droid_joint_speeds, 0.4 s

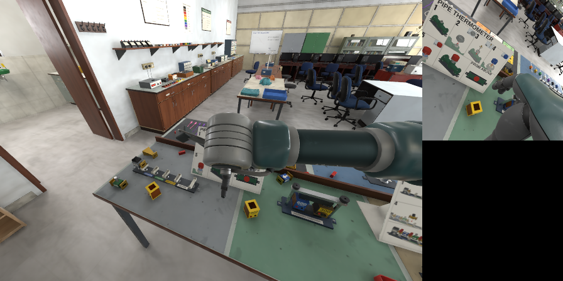R joints 112 10 -86 120 -103 98 -72, 392 116 367, 0 0 -100, 100 0 0, 96, tips 15 -12 123, 23 106 124, 6 106 125, -10 40 66, -21 39 60. Torso joints 799. Base. Head 29 36. Camera 129 41 687, 71 39 -58, 48 -88 0

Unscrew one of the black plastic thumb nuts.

[0.00, 0.00, 0.00, 0.00, 0.00, 0.00, 0.01, 0.00, 0.000, 0.000, 0.000, 0.000, 0.000, 0.000, 0.000, 0.000, 0.000, 0.000, 0.000, 0.000, 0.000, 0.000, 0.000, 0.000, 0.145, -0.236, 0.196, 0.00, 0.00]
